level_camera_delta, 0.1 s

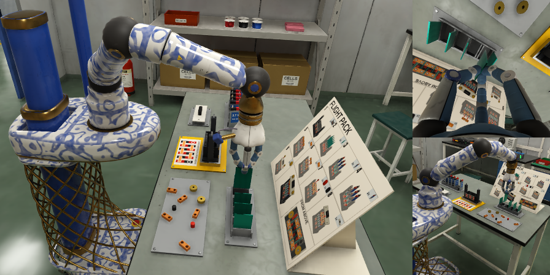R 127 528 698, 1 100 0, 9 0 100, 0, tips 0 -8 147, 6 4 145, -6 5 146. Base. Camera 658, 2 53 85, 100 -4 0

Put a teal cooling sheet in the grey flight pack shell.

R492468527500500500508t500516491i484486488m516487488 B500500500
